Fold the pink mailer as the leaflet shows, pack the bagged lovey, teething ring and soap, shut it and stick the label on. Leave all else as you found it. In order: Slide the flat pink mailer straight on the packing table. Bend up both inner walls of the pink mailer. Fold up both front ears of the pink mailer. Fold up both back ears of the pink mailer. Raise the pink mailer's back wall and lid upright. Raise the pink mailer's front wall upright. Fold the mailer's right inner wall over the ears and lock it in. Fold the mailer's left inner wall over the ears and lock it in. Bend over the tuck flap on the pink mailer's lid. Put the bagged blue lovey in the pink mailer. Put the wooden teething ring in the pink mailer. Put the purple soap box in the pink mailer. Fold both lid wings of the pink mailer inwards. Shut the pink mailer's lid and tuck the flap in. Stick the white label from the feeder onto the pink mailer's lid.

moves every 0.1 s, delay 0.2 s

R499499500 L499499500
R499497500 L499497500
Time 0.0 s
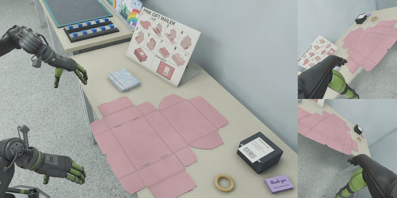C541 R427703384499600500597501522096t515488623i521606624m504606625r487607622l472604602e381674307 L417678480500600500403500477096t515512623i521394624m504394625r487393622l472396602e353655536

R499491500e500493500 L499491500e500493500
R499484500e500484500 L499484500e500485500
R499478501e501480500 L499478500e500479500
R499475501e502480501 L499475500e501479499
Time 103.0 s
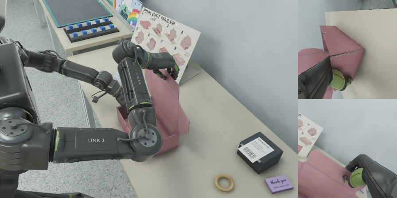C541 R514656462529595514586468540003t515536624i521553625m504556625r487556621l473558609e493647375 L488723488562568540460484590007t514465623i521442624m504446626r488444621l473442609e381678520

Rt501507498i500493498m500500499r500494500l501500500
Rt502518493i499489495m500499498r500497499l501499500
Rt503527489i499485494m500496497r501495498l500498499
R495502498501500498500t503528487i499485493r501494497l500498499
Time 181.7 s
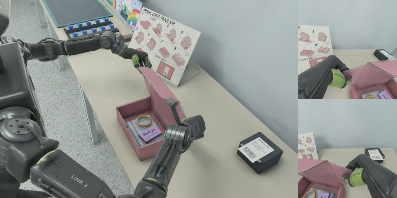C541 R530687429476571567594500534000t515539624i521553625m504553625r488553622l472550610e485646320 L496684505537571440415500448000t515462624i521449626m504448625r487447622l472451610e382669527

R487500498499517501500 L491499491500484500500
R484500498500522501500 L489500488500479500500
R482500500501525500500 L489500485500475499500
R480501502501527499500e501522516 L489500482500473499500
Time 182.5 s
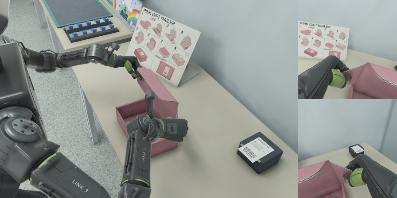C541 R521687428514571569598499481000t514539624i521553625m504553626r487553622l472550610e483658324 L490684499562571467452501412000t514462624i521449626m504447625r487447622l472451610e380681518

R481503509501516499500 L495502479500484498500e520516475
R482504510501514499500 L497503479500486498500e518513477
R484505510501512498500 L499503481501489497500e515511479
R486505510502508498500 L500503483501493497500m500501500r500501500
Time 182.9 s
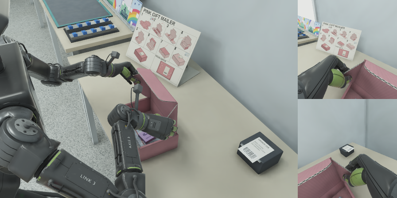C541 R515687431535569563588498453000t515539624i521555626m504552625r488551621l472550610e484668338 L487685492571569487480502402000t515461624i521447626m504448624r487449621l472451610e389690507

R488505509501505498500 L500503485501496498500
R490504509501502499500t498509497m501497499e499505515 L501503487501498498500t499490497i499512496
R491505508501500499500e500503509 L501503489501499497500
R491506506501499498500 L499505490501501497500
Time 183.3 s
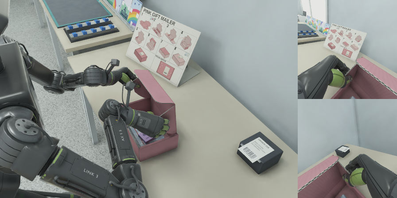C541 R510688434548565559580496440000t517540624i521557626m504552625r488551621l472550610e483674349 L487686487575566498494504400000t517462624i521445627m504449624r487449621l472451610e393694500

R490509504502498496500t496508497 L497507491501502496500
R488512502503497495500e487515494 L494510490502503495500
R487515500503497494500e481521490 L492513490503503494500t496491497i499515495r500501500
R486518499504497493500e478522489 L491516490503503492500
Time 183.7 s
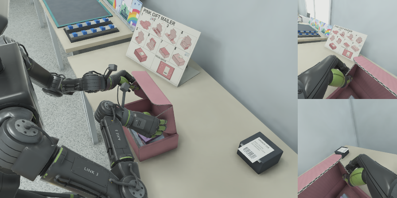C541 R508689434553561559578493437002t518540624i521559627m504553626r488551621l472550610e482675351 L486687485579562502498507400001t517462624i521443627m504449625r487450621l472451610e392696498

R487519500504497492500t496507497i500489496m500495497e478521488 L492517490504503491500
R488519500503497492500e478520489 L493517491504503492500
R490518500503497493500e478517489 L494517492503503493500
R492518499503497494500e479515488 L495517494503503494500
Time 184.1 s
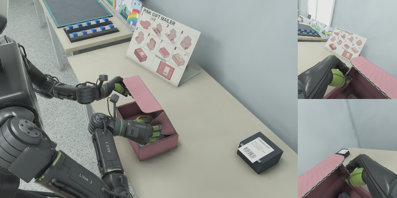C541 R503694433560551562577487437002t516540624i521560627m504554626r488551621l472550610e473684347 L481692483586551506499513401001t516462624i522442628m504449625r487451621l472451610e382697498

R495515497502496496500e484509487 L496513496502504496500
R499510496500496499500 L496509500501504499500
R500506497 L498504501500504501500
R500504499499497501500 L500502500
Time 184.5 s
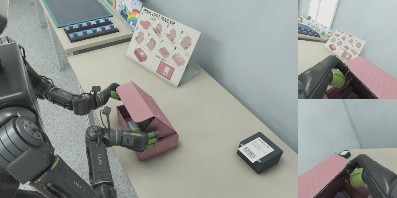C541 R501700431563541565576482438002t515539624i522559626m504553625r488551621l472550610e465690342 L478698482591542507499518402002t515461624i522442628m504448625r487451621l472451610e375698498

L501502498500502501500
hold
L501501497
Lt500494498i499512496r500501500
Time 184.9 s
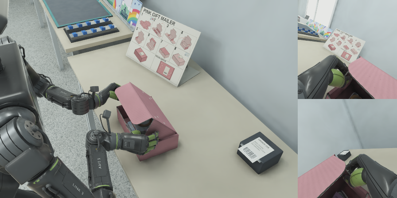C541 R501701429562541567577482439001t515539624i522558626m504553625r488551621l472550610e465690339 L477699483591542505497519402001t514461624i522443627m504448625r487451621l472451610e373697500

L501500498500501500500t500498499i500504499r500501500
L500498499500500500500t500501500i500499500m500499500r500499500l500499500
Rt498507498i499489496 Lt500503500i499497500m500496500r500496500l500496500
L500498499t500505500i500492501m500494500r500494500l500495500
L495497499t500515500i500483497m500487499r500481500l499480500
L488494499t500526500i500472496m500477500r500475501l499473501
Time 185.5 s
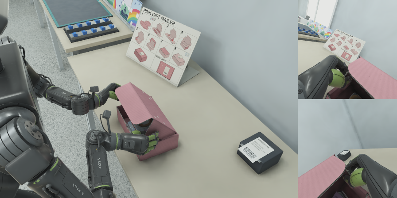C541 R501701429562541567577482439001t515539624i522558626m504553625r488551621l472550610e465690339 L477698483591542506498519402005t514463624i522441628m504447625r487450621l472450609e373697500

Rt499508498i498488496m500497499 L478490499t501533500i499474497m500466501r500464500l500468499e486495507
L469485500t501534498i499473499m500462501r500467501l501470495e480492510
L461484505r500478500l500477493e470486516
L460488514501503501500m500486499r500488499l501486494e461475524
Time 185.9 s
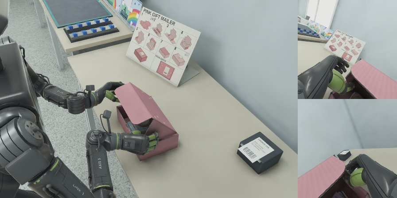C541 R501701429562541567577482439001t514538624i522557626m504552625r488551621l472550610e465690339 L472696482591542505497519402058t515489625i521413625m504421625r487421622l471420611e369696501

L473505530503512506500i500496499r500492499e452454539
L489521544506522511500l500497498e451434547
L500529548507529515500e466423546
L507530544508533517500e488426540
